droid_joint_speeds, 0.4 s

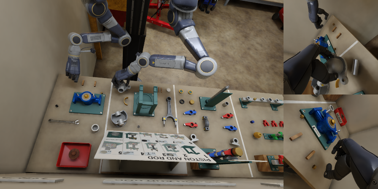R joints 58 -27 2 128 33 -74 -81, 275 -352 935, 10 -31 -95, 97 25 2, 20, tips 17 23 107, 17 71 108, 7 44 74, -10 40 66, -22 39 59. L joints 23 74 -116 116 36 -43 20, 310 -57 967, 25 0 -97, 0 100 0, 44, tips 14 -15 124, 24 -74 126, 6 -74 126, -10 -43 56, -22 -42 51. Torso joints 694. Base. Camera 783 -20 1765, -46 10 -88, -3 99 13

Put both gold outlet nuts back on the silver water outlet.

[0.08, -0.14, 0.16, -0.35, 0.31, 0.33, -0.77, 0.79, 0.000, 0.000, 0.000, 0.000, 0.000, 0.000, 0.000, 0.000, 0.000, 0.000, 0.000, 0.000, 0.000, 0.000, 0.000, -0.59, 0.29, 0.44, -0.42, 0.62, -0.10, -0.11, 0.69, 0.000, 0.000, 0.000, 0.000, 0.000, 0.000, 0.000, 0.000, 0.000, 0.000, 0.000, 0.000, 0.000, 0.000, 0.000, 0.001, 0.000, 0.000, 0.000]
